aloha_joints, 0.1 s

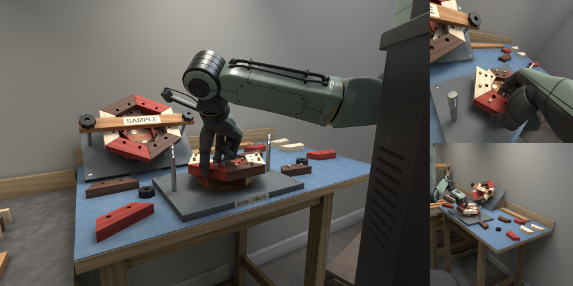R joints -87 -5 107 -39 -103 104, 233 358 85, 7 18 -98, 93 -37 0, 45, tips 19 23 149, 30 87 150, 8 87 150, -13 51 67. Torso joints 765. Base. Camera -355 251 281, 96 17 -22, 17 -99 -1
[-1.527, -0.082, 1.869, -0.688, -1.794, 1.814, 0.39, 0.019, 0.023, 0.149, 0.030, 0.087, 0.150, 0.008, 0.087, 0.150, -0.013, 0.051, 0.067, 0.765, 0.000, 0.000, 0.000]

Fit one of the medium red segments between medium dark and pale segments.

[-1.515, -0.080, 1.922, -0.697, -1.823, 1.768, 0.52, 0.019, 0.017, 0.149, 0.030, 0.095, 0.150, 0.008, 0.094, 0.150, -0.013, 0.049, 0.075, 0.765, 0.000, 0.000, 0.000]
